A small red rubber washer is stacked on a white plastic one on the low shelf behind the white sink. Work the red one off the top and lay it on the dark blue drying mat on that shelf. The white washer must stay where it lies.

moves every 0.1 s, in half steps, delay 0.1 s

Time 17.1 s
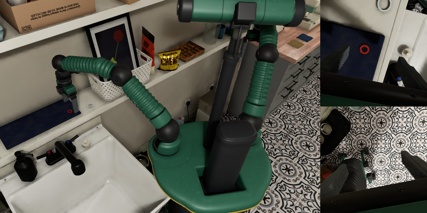C543 R643699581500600500598500518110e630651506 L401737502500600500568500427109e476659474

L546482476
L525494486
hold
L501498497
hold
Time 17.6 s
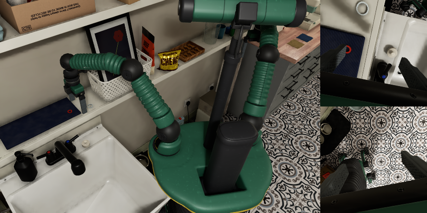C543 R643699581500600500598500518110e630652506 L409734498500600500568500427110e481655471

hold
hold
hold
hold
hold
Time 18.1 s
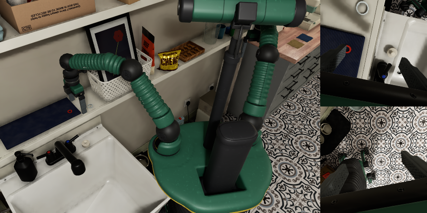C543 R643699581500600500598500518110e630652506 L409734498500600500568500427110e481655471

hold
hold
hold
hold
hold
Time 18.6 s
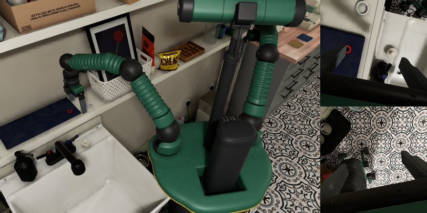C543 R643699581500600500598500518110e630652506 L409734498500600500568500427110e481655471

done
